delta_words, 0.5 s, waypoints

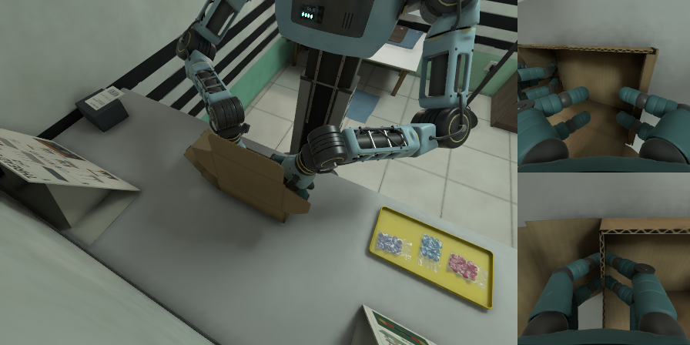R -85 627 444, -3 100 -5, 87 0 -50, 0, tips 18 -7 129, 19 6 130, -19 6 127, -19 -6 127. L 57 579 363, -34 92 19, 80 39 -46, 33, tips 18 24 109, 19 -25 109, -19 -25 109, -19 24 109. Base. Camera 653, -1 82 57, 100 1 0

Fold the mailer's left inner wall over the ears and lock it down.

R up 15 near 1 tipaway 0 open 3t500495500i500505500m500505500r500496500 L down 6 tipleft 1 open 3t500505503i500500500m500500499r500505503 B500500500
